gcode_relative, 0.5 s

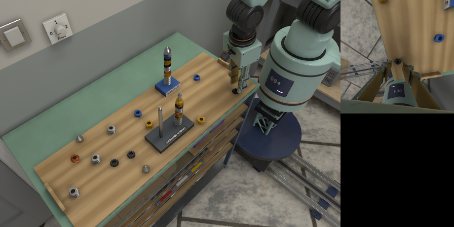R 420 -74 71, -16 6 -98, -34 -94 0, 43. Camera 1145 269 858, -42 -43 -80, -72 69 0

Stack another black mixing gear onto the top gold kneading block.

G91 G1 X0.0 Y-0.2 Z-31.0 A0.0 B0.3 C0.5 S42.5
